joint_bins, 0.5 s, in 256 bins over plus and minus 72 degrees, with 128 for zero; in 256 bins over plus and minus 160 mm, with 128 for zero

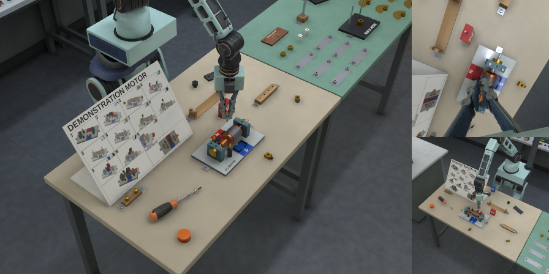R joints 18 36 15 106 -14 40 -124, 509 -55 132, 0 0 -100, 78 63 0, 8. Torso joints 413. Base. Camera 1245 -1118 1301, -44 56 -71, 79 62 0

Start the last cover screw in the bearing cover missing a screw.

151 136 136 119 119 132 80 0 128 128 128 128
